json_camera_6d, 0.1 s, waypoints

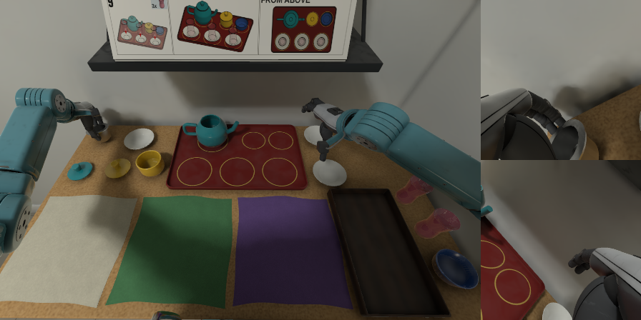R 204 -73 589, -5 40 92, -16 -91 38, 96, tips 15 -31 112, 21 124 112, 5 125 113. L -473 -101 696, -2 58 81, 34 77 -54, 56, tips 15 -13 125, 22 -84 125, 4 -84 125. Base. Head 0 52. Camera 531, 0 -61 -79
{"right": {"position": [0.204, -0.073, 0.589], "rotation": [-0.985, 0.133, -0.109, -0.165, -0.909, 0.384], "gripper": 0.096, "thumb": [0.015, -0.031, 0.112], "index": [0.021, 0.124, 0.112], "middle": [0.005, 0.125, 0.113]}, "left": {"position": [-0.473, -0.101, 0.696], "rotation": [0.942, -0.263, 0.208, 0.335, 0.770, -0.542], "gripper": 0.056, "thumb": [0.015, -0.013, 0.125], "index": [0.022, -0.084, 0.125], "middle": [0.004, -0.084, 0.125]}, "base": [0.000, 0.000, 0.000], "head": [0.001, 0.909]}

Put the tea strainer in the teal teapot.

{"right": {"position": [0.204, -0.073, 0.589], "rotation": [-0.983, 0.141, -0.118, -0.175, -0.910, 0.376], "gripper": 0.096, "thumb": [0.015, -0.031, 0.111], "index": [0.021, 0.124, 0.112], "middle": [0.005, 0.125, 0.113]}, "left": {"position": [-0.473, -0.103, 0.693], "rotation": [0.943, -0.262, 0.204, 0.332, 0.779, -0.532], "gripper": 0.041, "thumb": [0.015, -0.024, 0.123], "index": [0.020, -0.072, 0.124], "middle": [0.004, -0.078, 0.124]}, "base": [0.000, 0.000, 0.000], "head": [0.007, 0.901]}
